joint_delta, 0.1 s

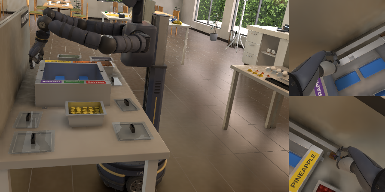R joints 90 17 -72 68 80 -92 54, 613 -38 160, -42 19 -89, 90 2 -43, 0, tips 32 78 94, 25 110 121, 5 40 64, -10 37 59, -22 37 54. L joints 95 49 -80 66 93 -90 24, 609 335 163, -42 -21 -88, -91 0 42, 0, tips 33 -78 95, 25 -111 122, 5 -40 64, -10 -37 58, -22 -37 54. Torso joints 595. Base. Camera 503 1902 576, -26 -90 -34, -96 25 9

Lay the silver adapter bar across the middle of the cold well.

R515443501494507501536500t500500500i514498499m500500500r500500500l500500500 L511540508482520478429500t499500500i513502500m500500500r500500501l500500500 B500500500
